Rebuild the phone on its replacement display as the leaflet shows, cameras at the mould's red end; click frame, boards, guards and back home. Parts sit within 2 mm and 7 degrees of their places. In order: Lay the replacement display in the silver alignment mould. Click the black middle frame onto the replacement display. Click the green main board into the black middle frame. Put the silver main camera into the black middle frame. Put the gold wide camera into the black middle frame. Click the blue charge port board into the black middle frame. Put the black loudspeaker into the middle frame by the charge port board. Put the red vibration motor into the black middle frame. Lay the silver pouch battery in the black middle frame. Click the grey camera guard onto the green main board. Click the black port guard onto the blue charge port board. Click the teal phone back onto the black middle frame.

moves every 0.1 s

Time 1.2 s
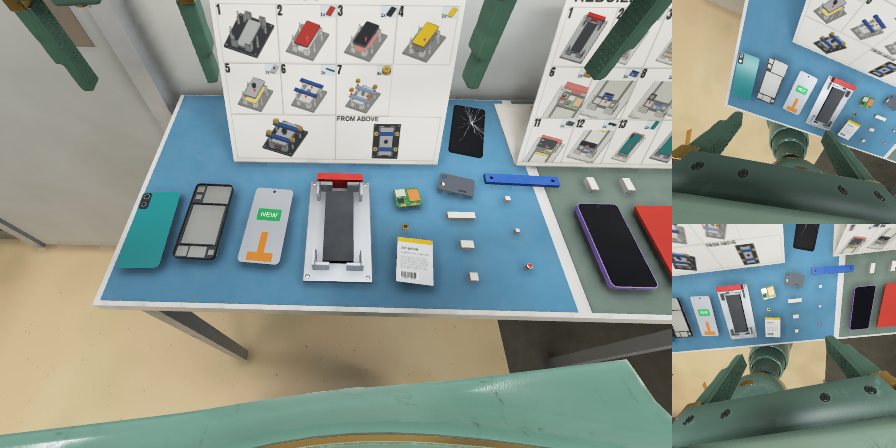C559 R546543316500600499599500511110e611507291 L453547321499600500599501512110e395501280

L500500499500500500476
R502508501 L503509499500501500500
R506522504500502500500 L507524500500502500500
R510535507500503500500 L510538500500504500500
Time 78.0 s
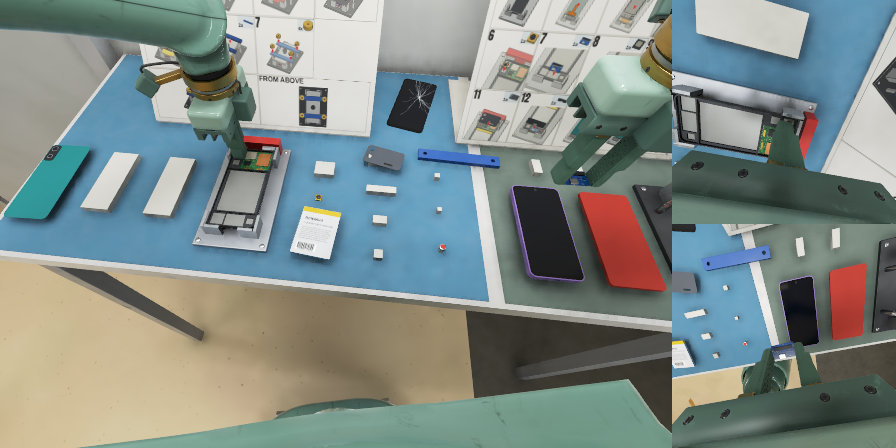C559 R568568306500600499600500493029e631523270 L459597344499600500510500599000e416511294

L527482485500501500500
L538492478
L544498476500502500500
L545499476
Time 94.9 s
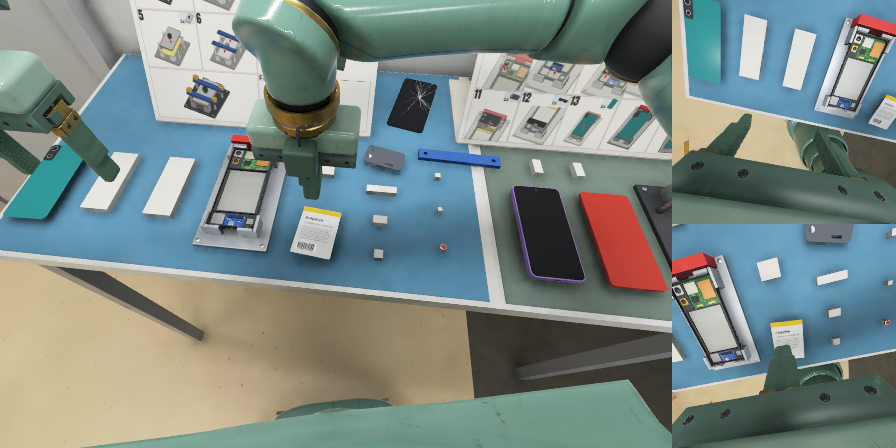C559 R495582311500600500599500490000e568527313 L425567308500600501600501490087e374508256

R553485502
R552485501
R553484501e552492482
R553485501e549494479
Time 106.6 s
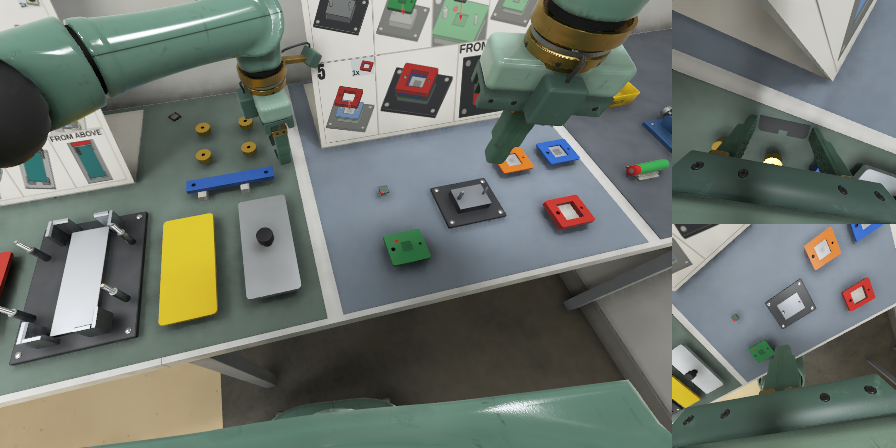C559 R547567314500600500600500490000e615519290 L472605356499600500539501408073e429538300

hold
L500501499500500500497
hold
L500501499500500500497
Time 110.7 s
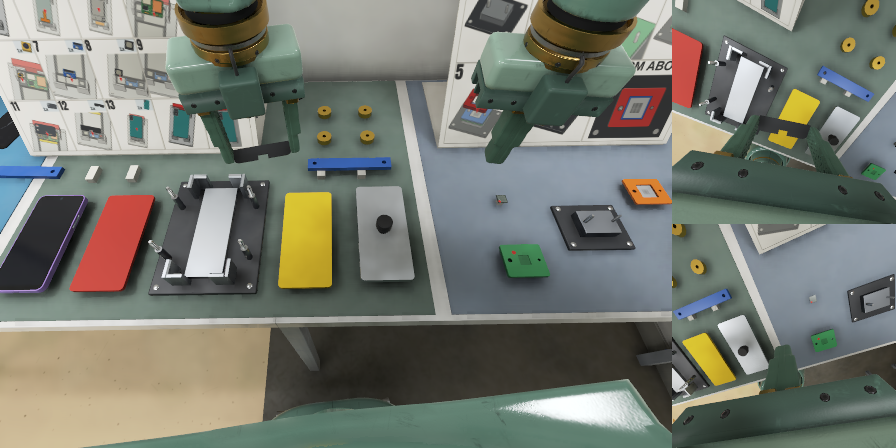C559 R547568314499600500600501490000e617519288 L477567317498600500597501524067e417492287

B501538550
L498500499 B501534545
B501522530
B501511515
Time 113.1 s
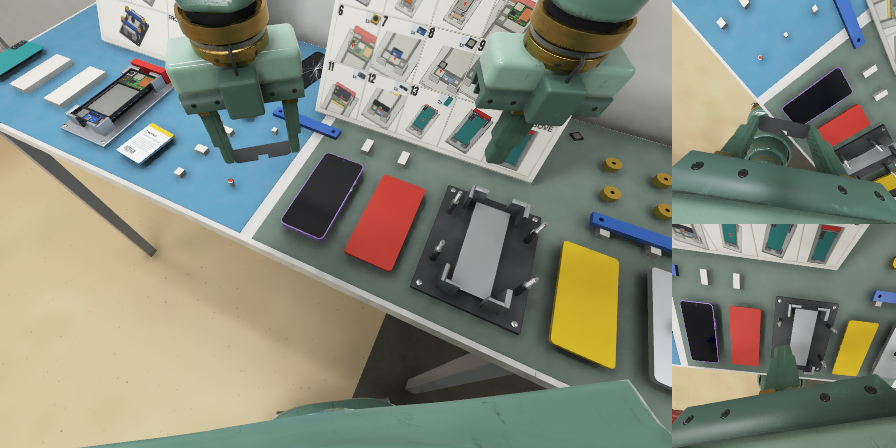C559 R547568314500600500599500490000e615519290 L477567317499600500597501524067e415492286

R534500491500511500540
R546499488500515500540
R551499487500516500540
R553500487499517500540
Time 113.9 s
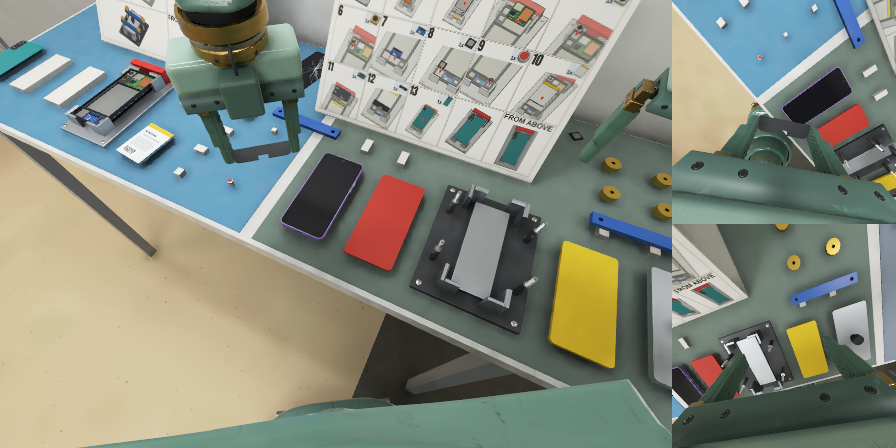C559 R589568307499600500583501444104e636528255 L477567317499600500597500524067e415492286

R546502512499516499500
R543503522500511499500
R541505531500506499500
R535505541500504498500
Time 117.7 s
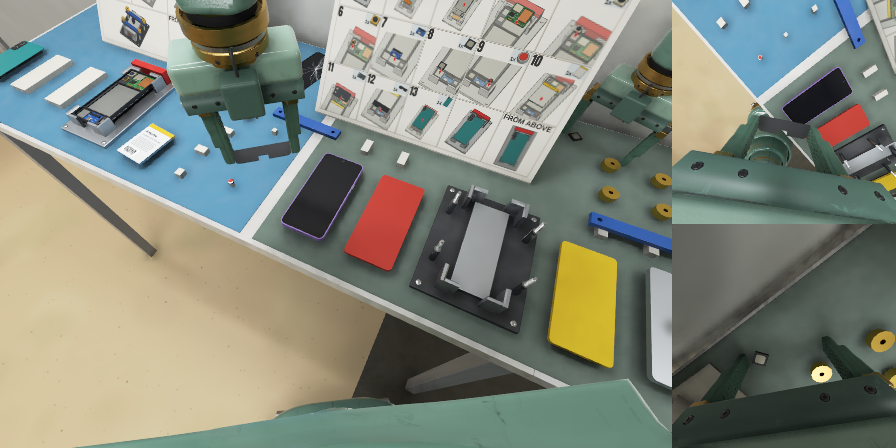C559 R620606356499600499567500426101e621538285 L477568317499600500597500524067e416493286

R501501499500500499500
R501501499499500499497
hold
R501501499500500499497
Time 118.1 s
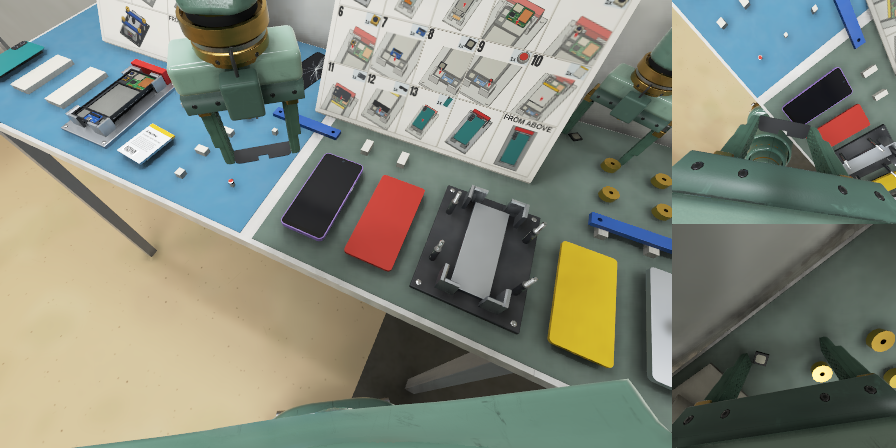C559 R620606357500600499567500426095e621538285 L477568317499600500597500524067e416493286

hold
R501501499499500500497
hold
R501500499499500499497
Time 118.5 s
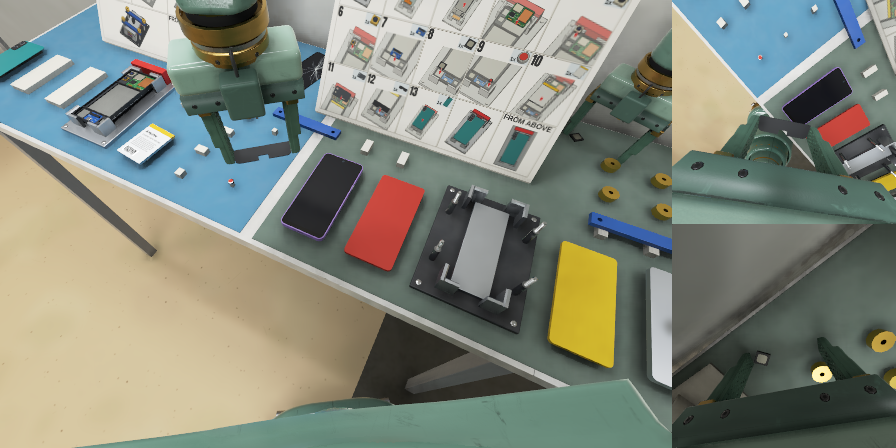C559 R620606357499600499567500426089e621538285 L477568317499600500597500524067e416493286

hold
R501501499500500499497
hold
R501501499500500500497
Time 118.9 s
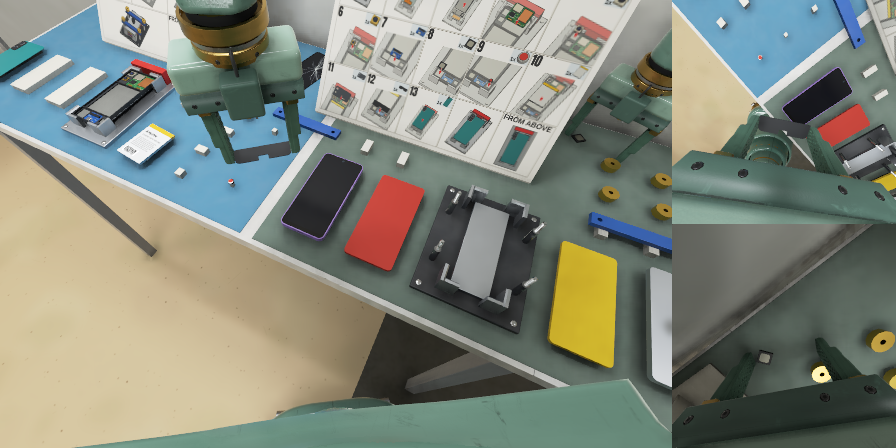C559 R620606357500600500567500426084e621538285 L477568317499600500597500524067e416493286

hold
R500500499499500499497
hold
R500501499500500500497
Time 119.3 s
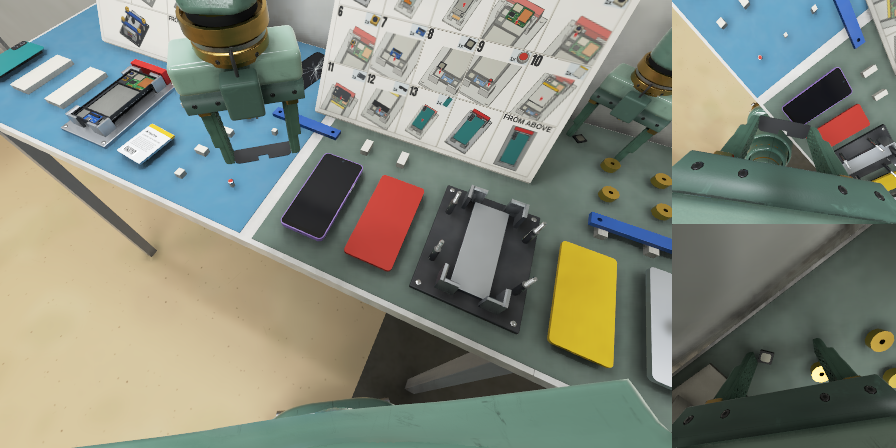C559 R620606356500600499567499426078e621538285 L477568317499600500597501524067e416493286

hold
R500501499500500500497
hold
R500500499499500499497
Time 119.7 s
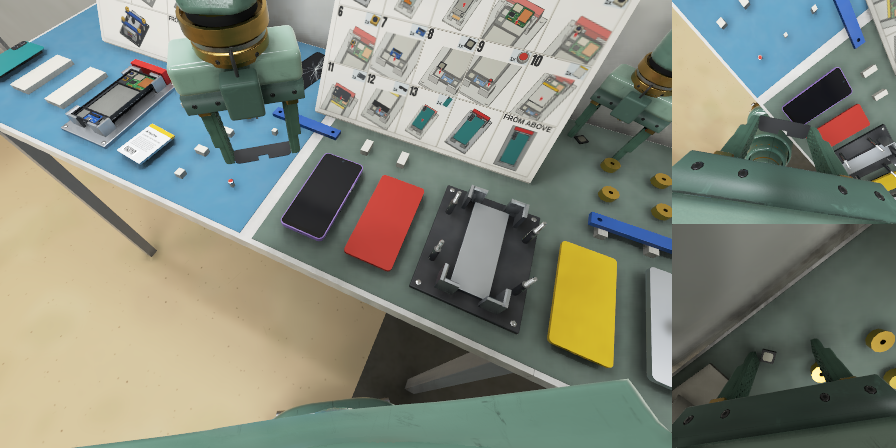C559 R620606356500600500567500426072e621538285 L477568317499600500597501524067e416493286

hold
R500501500500500500497
hold
R501501499500500500497
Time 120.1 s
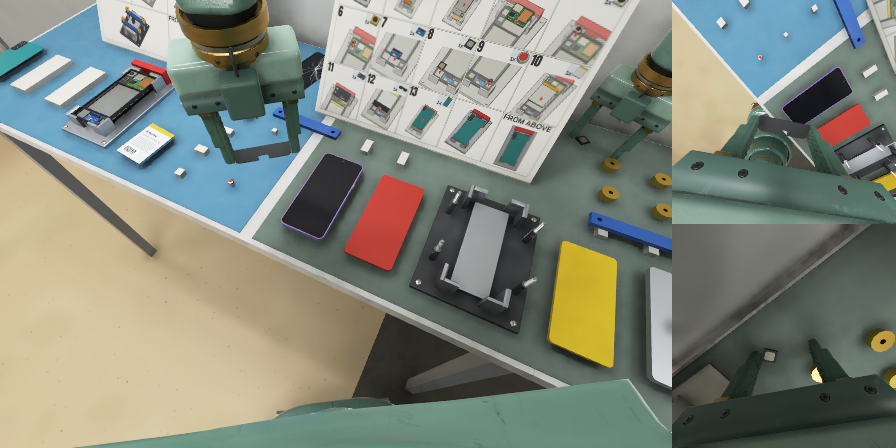C559 R620606357500600500567500426066e621538285 L477568317499600501597500524067e416493286

hold
R500500499499500499497
hold
R500501500500500500497
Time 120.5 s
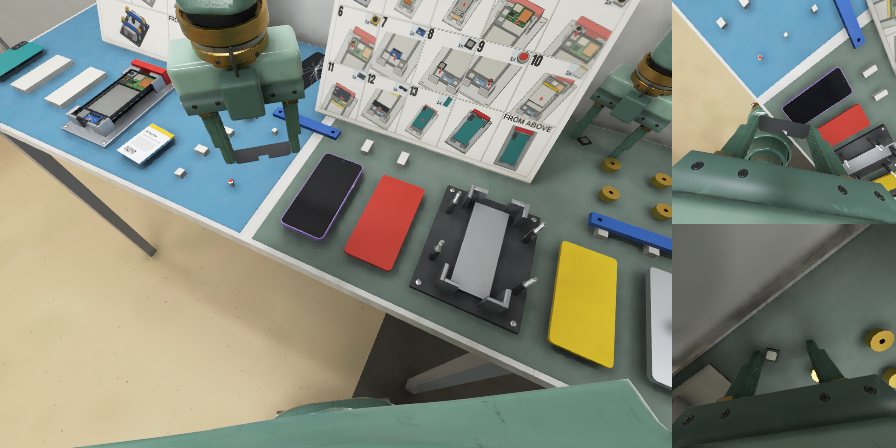C559 R620606356500600499567499426061e621538285 L477568317499600500597501524067e416493286

hold
R501501500500500500497
hold
R500500499500500499497
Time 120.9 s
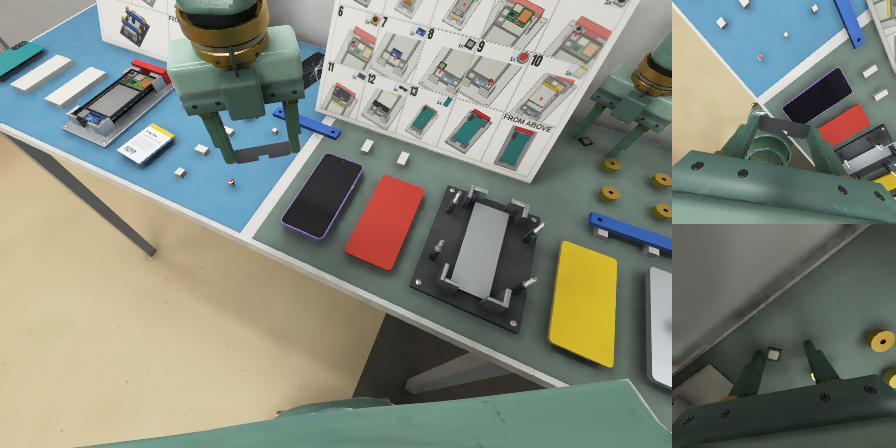C559 R620606356499600499567500426055e621538285 L477568317499600501597500524067e416493286

hold
R500501499500500500497
hold
R501501499499500500497
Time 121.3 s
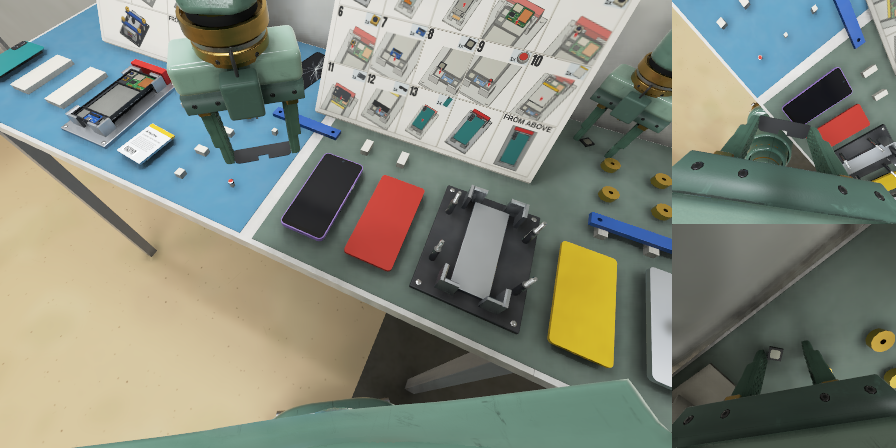C559 R620606356500600500567500426049e621538285 L477568317499600500597500524067e416493286

hold
R500500500500500499497
hold
R500501500500500500497
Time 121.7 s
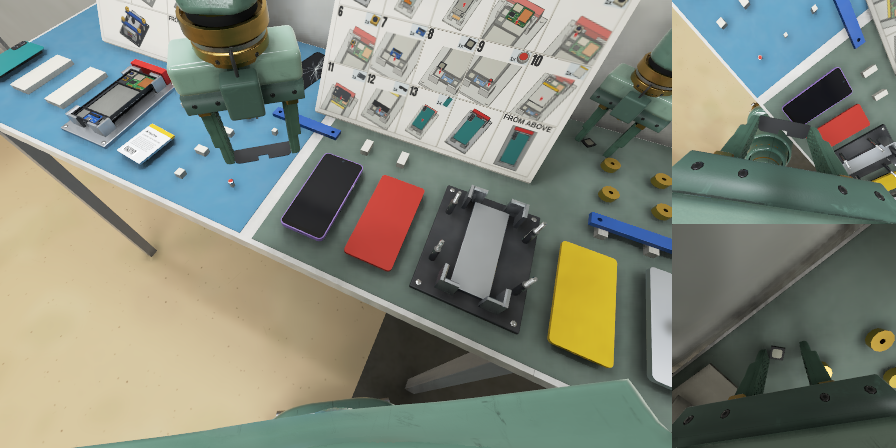C559 R620606356500600500567500426043e621538285 L477568317499600500597501524067e416493286

hold
R501501499500500500497
hold
R501500499500500499497
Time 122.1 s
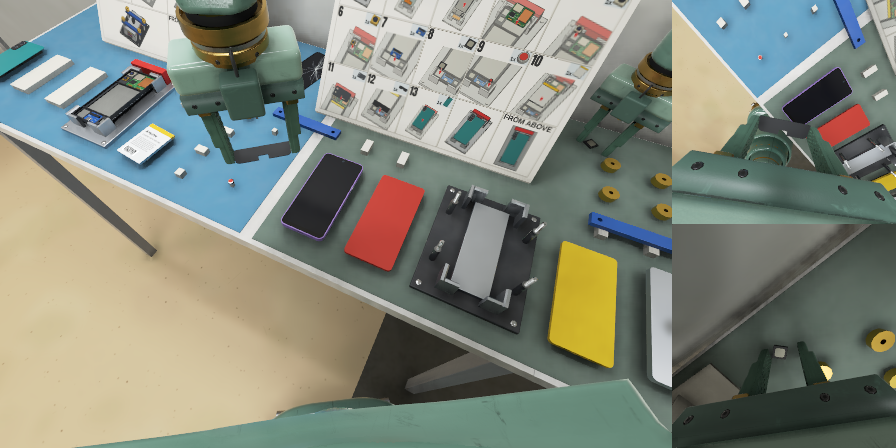C559 R620606356499600500567500426037e621538285 L477568317499600500597500524067e416493286

hold
R500501500499500500497
hold
R500501500500500500497
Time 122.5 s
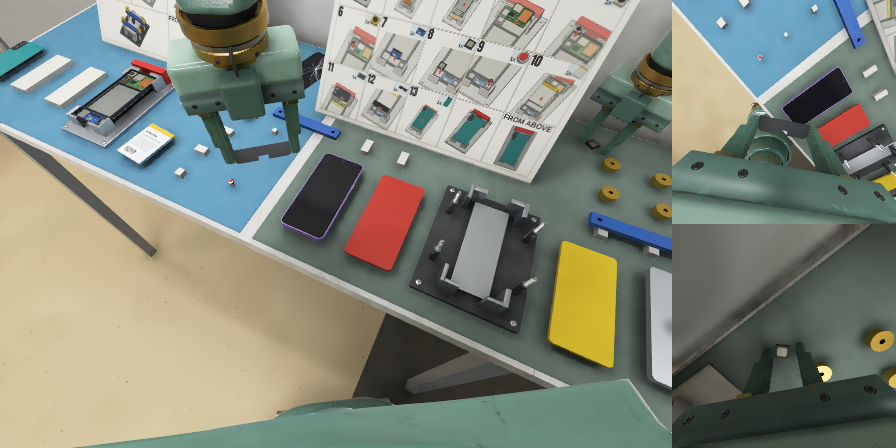C559 R620606356500600499567500426032e621538285 L477568317499600501597500524067e416493286

hold
R500500499500500499497
hold
R500501499500500500497
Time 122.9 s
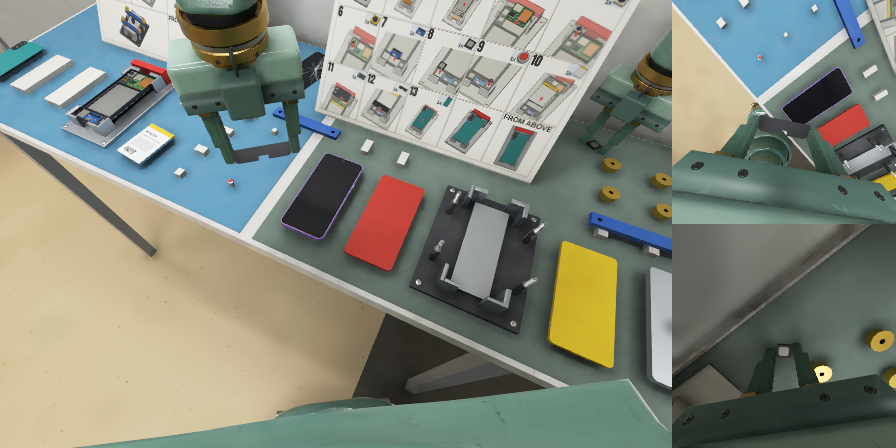C559 R620606356500600499567499426026e621537285 L477568317499600500597501524067e416493286

hold
R500500499500500500497
R499500498
R497500497499499500509
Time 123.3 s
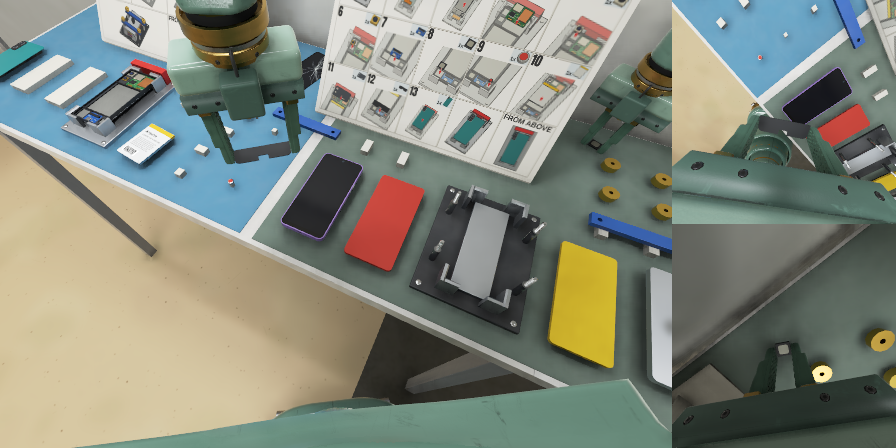C559 R620606356500600500567500426021e621537285 L477568317499600500597501524067e415493286

R497499497
R498500499500500500500
R499500500
R499500500500501500500
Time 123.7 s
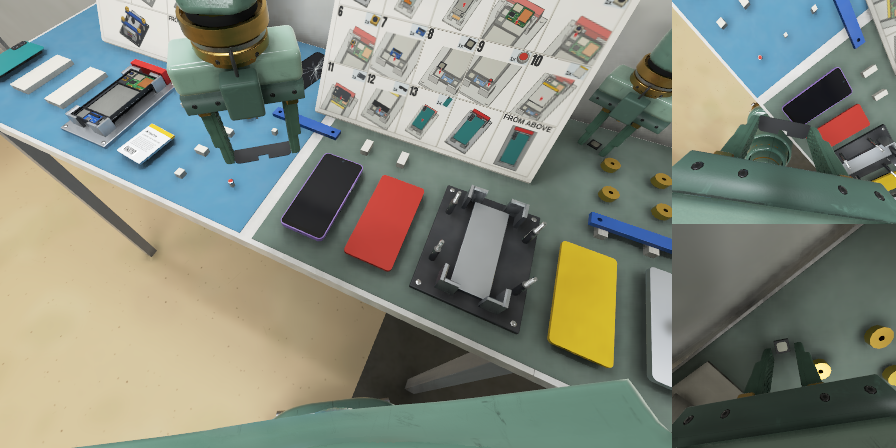C559 R619606356500600499567499426029e622537284 L477568317499600500597501524067e416493286

R499499500500505500500
R500499500500510500500
R500499500500513500500
R500499500501514500500
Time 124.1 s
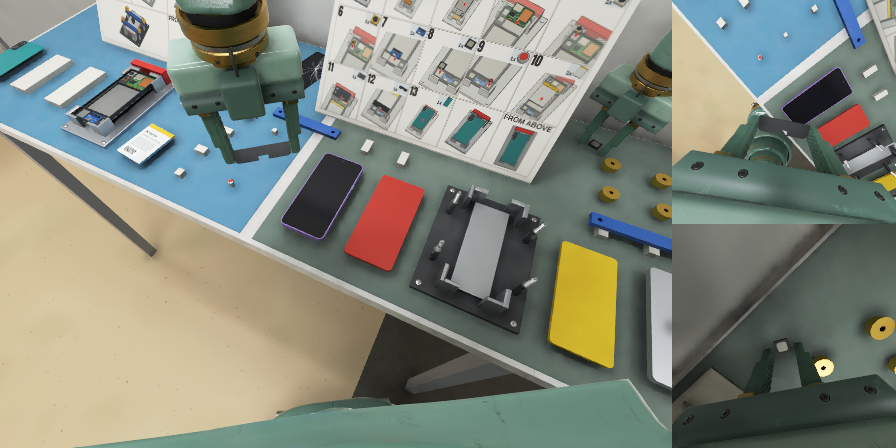C559 R619605356500600499557499418030e621538285 L477568317499600500597501524067e416493286

R500500500501514500500
R500500500500513500500
R500500500500508500500
R500501500
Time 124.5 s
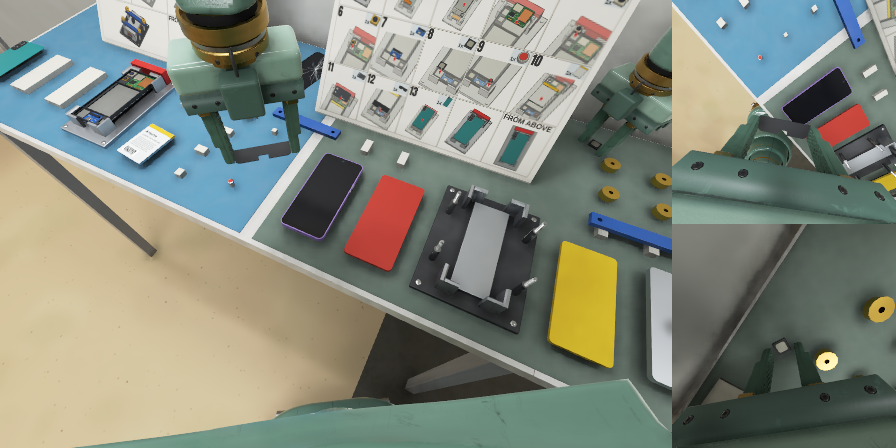C559 R619606356500600499542499409029e621538285 L477568317499600500597501524067e416493286

hold
hold
R500501499500500500497
hold
hold
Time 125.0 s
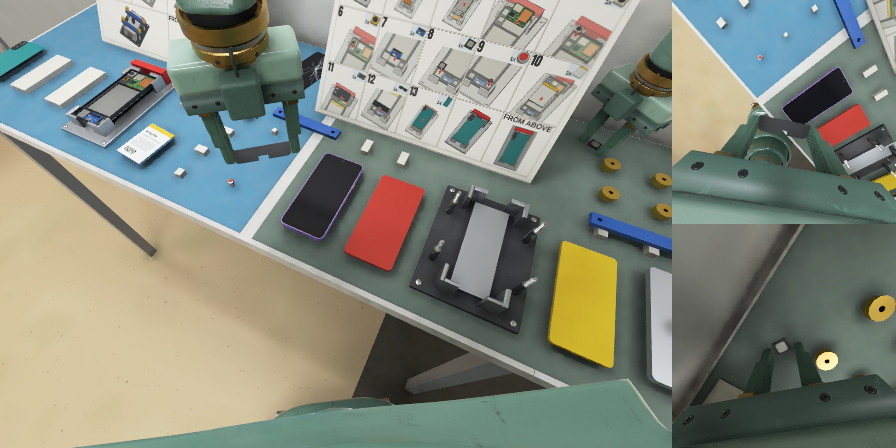C559 R619606356500600500542500409030e622538284 L477568317499600500597501524067e416493286

hold
R500501499499500500497
hold
R500501500500499500497
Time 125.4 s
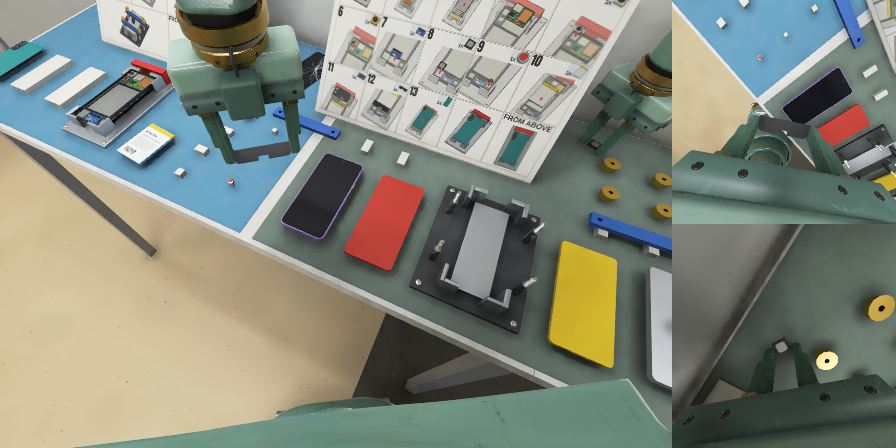C559 R619606356500600499541499409025e621538285 L477568317499600500597501524067e416493286

hold
R501501499500500499497
hold
hold
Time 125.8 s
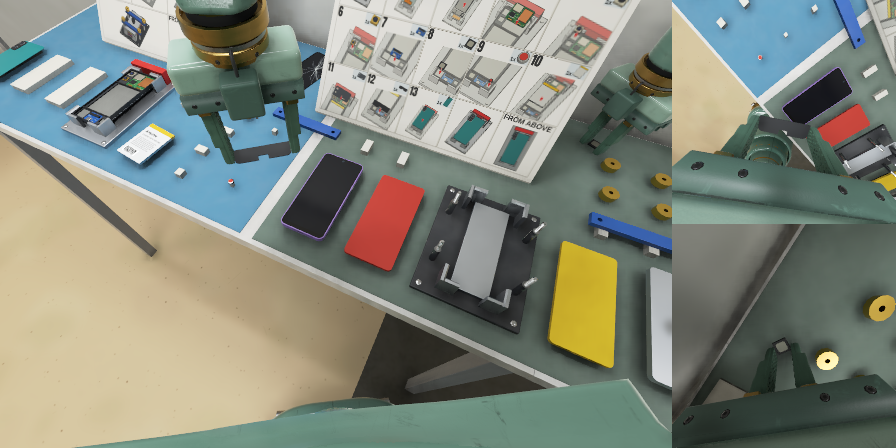C559 R619606356500600500542500409021e621538284 L477568317499600500597500524067e416493286

hold
R501501499500500500511
hold
hold
hold
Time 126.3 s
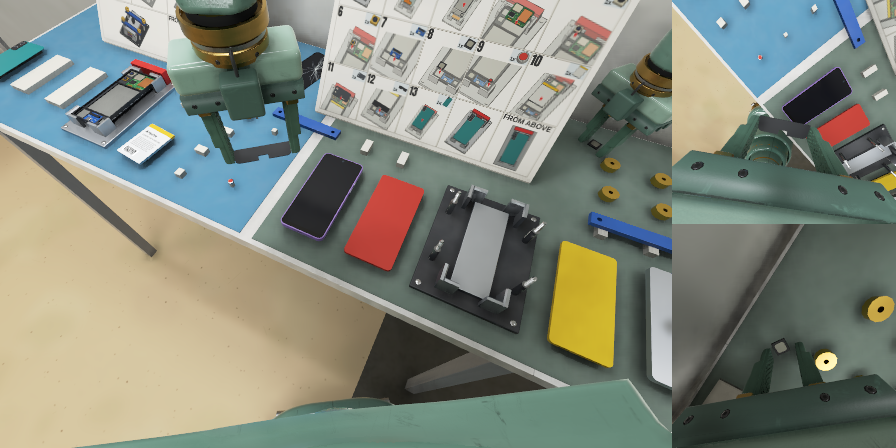C559 R619606356500600500542500409031e622538284 L477568317499600501597501524067e416493286

R501500501499496500500
R502500502499490500500
R504499502500486500500
R505499502500485500500
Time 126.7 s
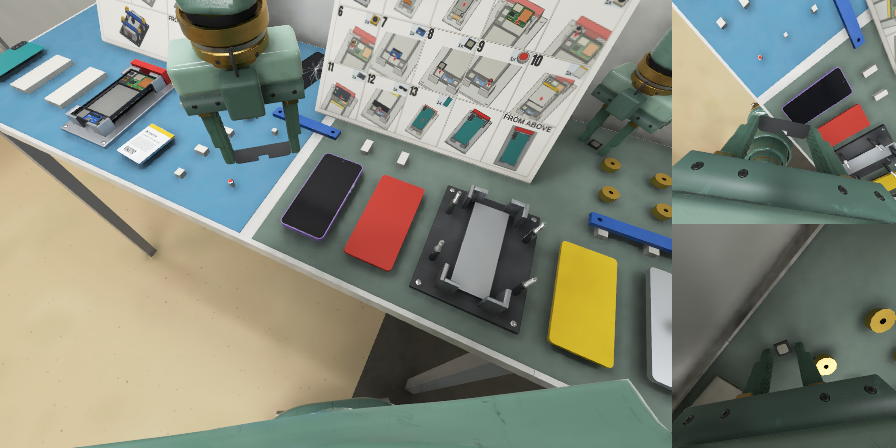C559 R620606356499600499552499415032e621538285 L477568317499600500597501524067e416493286

R504498502500488499500
hold
hold
hold
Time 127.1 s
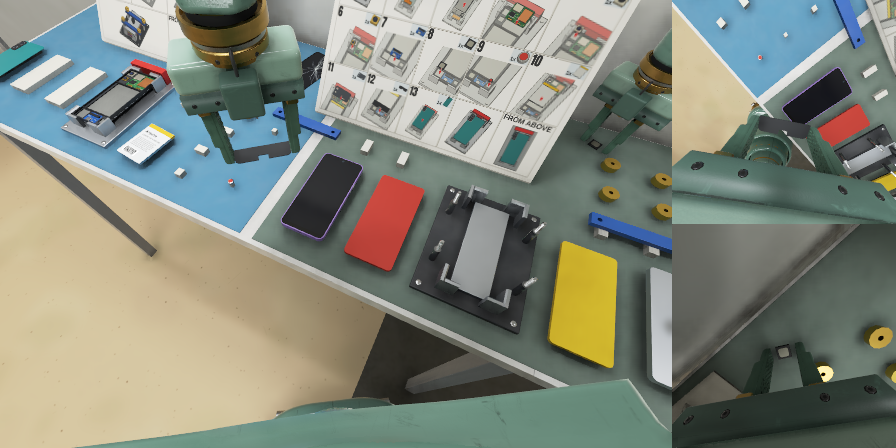C559 R621605357500600499561499421032e620538286 L477568317499600500597501524067e416493286

R500500499500499500500
R499501499500498500500
hold
R500500500
R500500500500500500497
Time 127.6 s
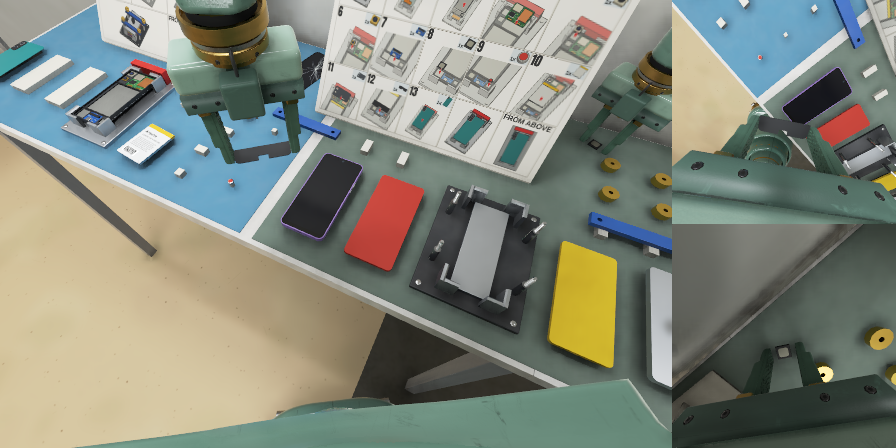C559 R621606357500600499562499422031e620538286 L477568317499600500597501524067e415493286

hold
hold
R500500499500500500497
hold
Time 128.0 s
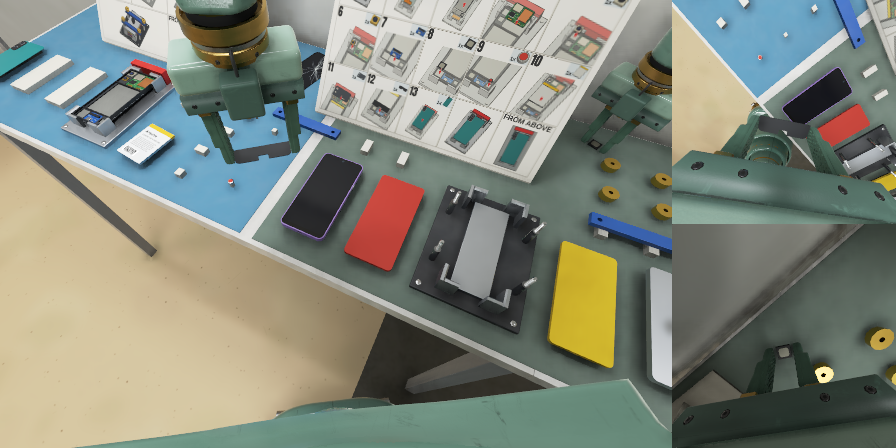C559 R621606357500600499563499422026e620538286 L477568317499600500597501524067e416493286

R500500500500500500497
hold
R500500500500500500497
hold
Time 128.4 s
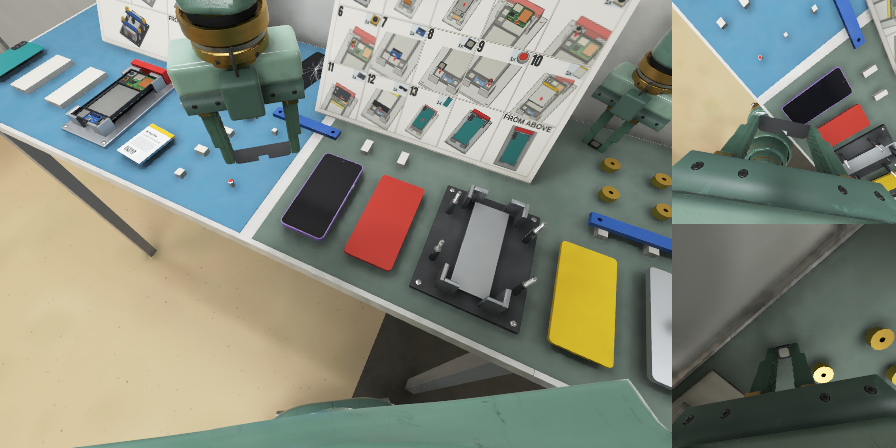C559 R621606357500600499563499422019e620538286 L477568317499600500597501524067e416493286

R500500499500500500497
hold
hold
hold
hold
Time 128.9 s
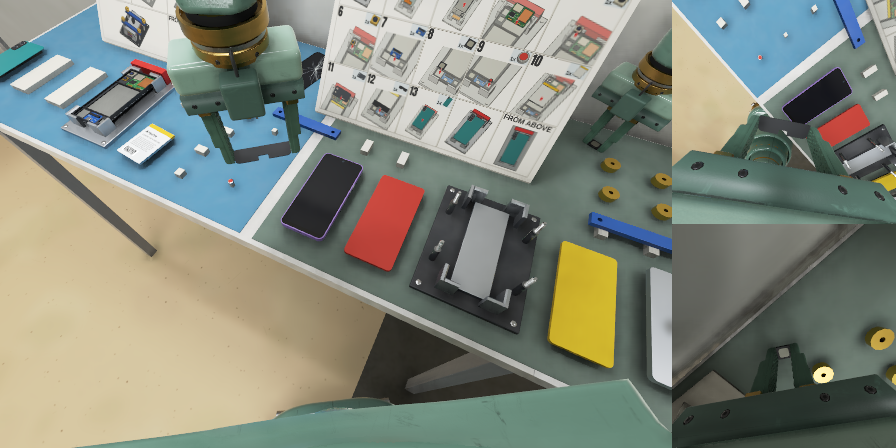C559 R621606357500600499562499422018e620538286 L477568317499600500597501524067e416493286

R500489499500500500494 L485499503500501500500
R501477498500499500500 L469499506500503500500
R501464497500498500500 L457500508500504500500
R503458494500498500500 L452500509500504500500
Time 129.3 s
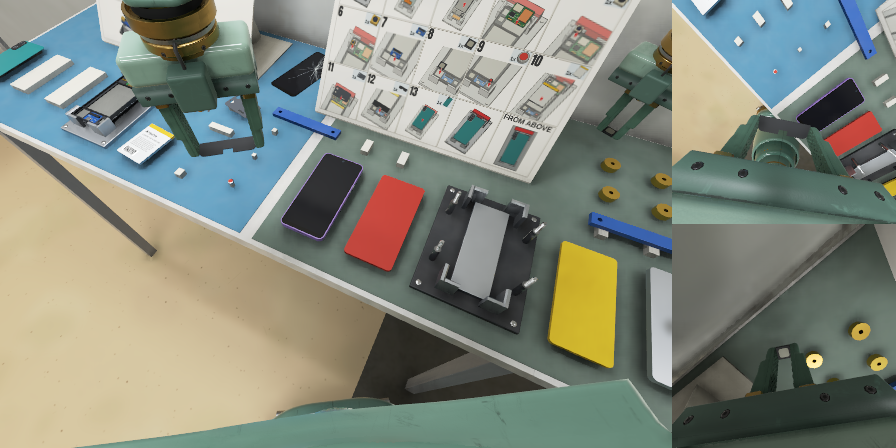C559 R621595356500600499564499423018e622534284 L464568320500600500598500519067e407495283

R504456491500498500500 L451500510500504500500
R502457488500497500500 L450500510500504501500
R496461479499496500500 L449500510500505501500
R491467468499497501500 L449499510500505501500
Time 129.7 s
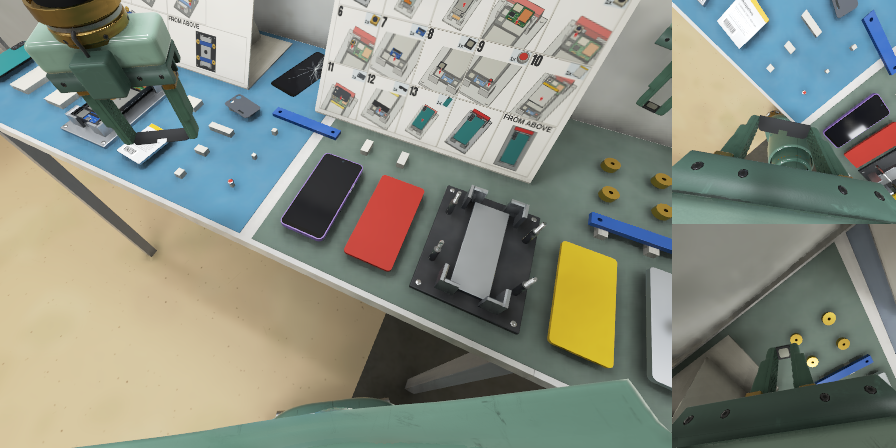C559 R621577349501600500568499426018e626527278 L442568324500600500599500513067e392500276

R486477458499497501500 L450499510501504501500
R483486452499497501500 L451499510501504501500
R480492450499497501500 L451500510500504500500
R479494449499497501500 L452500510500504500500
